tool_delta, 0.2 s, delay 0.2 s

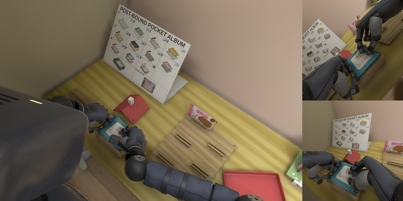R -93 807 435, -59 71 39, 54 -1 84, 8, tips 15 35 124, 23 58 126, 6 59 125, -10 40 66, -21 39 60. L -173 828 484, 0 100 0, -84 0 -54, 13, tips 18 -27 106, 17 -66 107, 7 -43 73, -9 -40 64, -22 -40 57. Base. Camera 896, 2 80 60, 100 -2 0

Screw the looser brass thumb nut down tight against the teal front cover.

R496500503501500501501t500500500i500500499m500502501r500500500l500500500 L499500501500500499497t500496500i500503500m500500500r499499503l501501503 B500500500
